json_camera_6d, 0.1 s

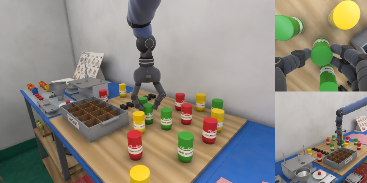R 46 61 727, 5 95 32, -100 3 6, 37, tips 0 -31 176, 15 28 178, -15 29 178. Base. Camera 388, -5 -95 -32
{"arm": {"position": [0.046, 0.061, 0.727], "rotation": [-0.050, 0.325, -0.944, -0.997, 0.033, 0.064], "gripper": 0.037, "thumb": [0.000, -0.031, 0.176], "index": [0.015, 0.028, 0.178], "middle": [-0.015, 0.029, 0.178]}, "base": [0.000, 0.000, 0.000]}

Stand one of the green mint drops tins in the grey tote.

{"arm": {"position": [0.046, 0.062, 0.728], "rotation": [-0.050, 0.325, -0.944, -0.997, 0.033, 0.064], "gripper": 0.022, "thumb": [0.000, -0.019, 0.173], "index": [0.015, 0.017, 0.175], "middle": [-0.015, 0.020, 0.176]}, "base": [0.000, 0.000, 0.000]}
